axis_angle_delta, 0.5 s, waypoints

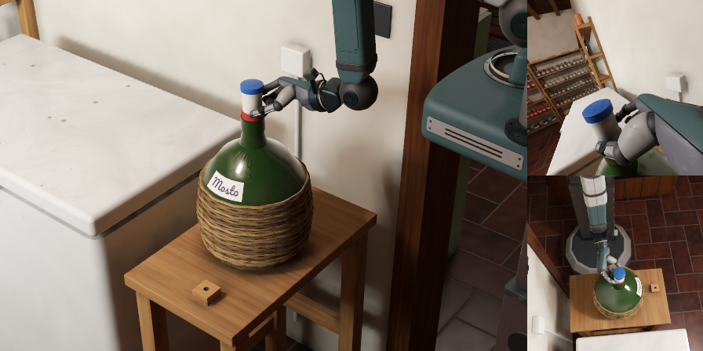R 561 161 1056, 51 71 -48, 82 -58 3, 20, tips 23 22 124, 19 71 124, 6 44 65. Camera -584 1272 1958, 59 -58 -56, -71 -70 -2

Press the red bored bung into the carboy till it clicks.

position: 0.1 0.1 -0.3; rotation: -0.20 0.98 0.00 2.2; gripper: 0.6; thumb: 0.0 4.5 -2.1; index: 0.3 -4.6 -2.4; middle: 0.0 0.1 -0.1
